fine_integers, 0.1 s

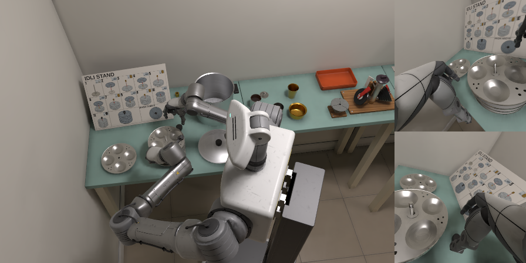R 530 -408 130, 2 16 -99, 99 -16 -1, 52, tips 11 4 134, 16 96 135, 7 47 80, -11 43 71. L 503 -176 131, 1 -21 -98, -100 -2 0, 62, tips 10 3 135, 17 -104 136, 7 -47 79, -11 -43 70. Base. Camera -28 572 1564, 24 -54 -81, -94 -35 -5
53049,-40782,12997,-23030,-19638,-1750,5183,1092,369,13383,1624,9610,13541,664,4734,7998,-1061,4320,7146,50345,-17564,13092,21284,-20934,2349,6177,982,256,13463,1653,-10357,13648,672,-4726,7910,-1062,-4336,7010,0,0,0

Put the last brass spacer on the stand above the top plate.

54225,-43724,14945,-24763,-17858,-1275,3889,1291,1362,13382,1624,8622,13544,666,4738,7941,-1064,4333,7087,48821,-16183,14222,20576,-21138,2645,6049,975,108,13451,1658,-10371,13648,672,-4725,7911,-1065,-4353,7068,-1,1,-1
